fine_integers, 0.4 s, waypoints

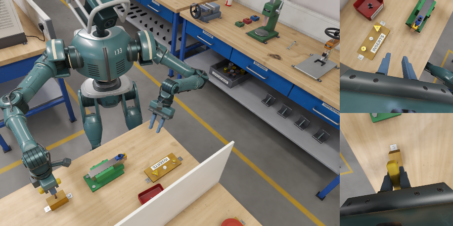R 606 -301 115, 1 0 -100, 93 36 1, 16. L 443 154 152, 32 -41 -85, -77 -63 1, 30. Base. Camera 1169 -73 1042, -65 26 -72, 31 95 7
60592,-30072,11536,17677,25864,1,1650,44316,15375,15218,25416,-11956,7110,3015,0,0,0

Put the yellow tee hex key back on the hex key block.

60615,-30095,9192,17701,25883,-2,0,44311,15370,15197,25417,-11956,7109,3015,-4,12,0
